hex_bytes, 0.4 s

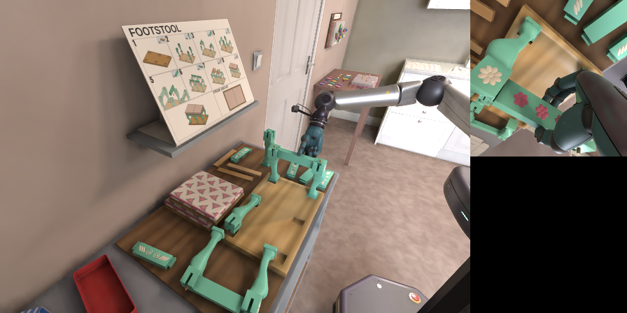R 240 469 708, -52 24 -82, 14 97 19, 33, tips 14 23 124, 23 70 125, 6 70 125, -10 43 56, -22 42 51. Base. Camera 659, 1 55 84, 100 -1 0

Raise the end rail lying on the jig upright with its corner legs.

8217C983A7E17E585ED04800811808800800800800800800800800800800800800800800800
